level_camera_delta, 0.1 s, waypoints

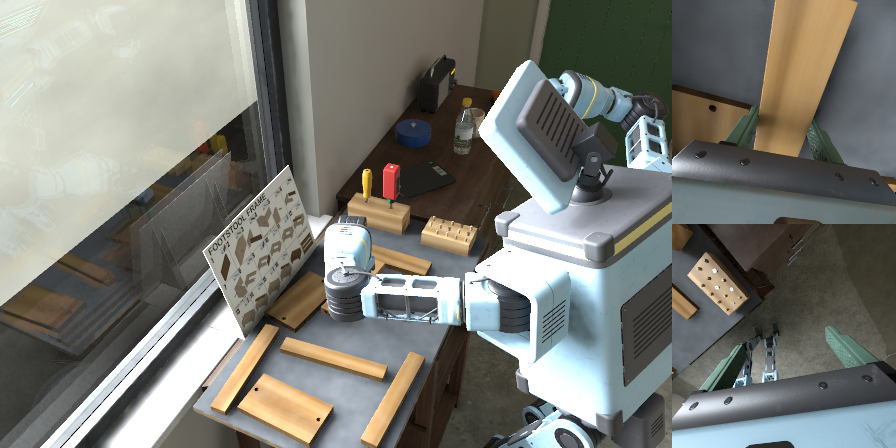R 511 939 1470, 1 100 0, 78 0 62, 110. L 9 1192 1212, 0 100 0, 84 0 -55, 64. Base. Camera 2078, -2 62 78, 100 4 0

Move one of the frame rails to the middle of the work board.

R500500500 L501502499500501500490 B500500500
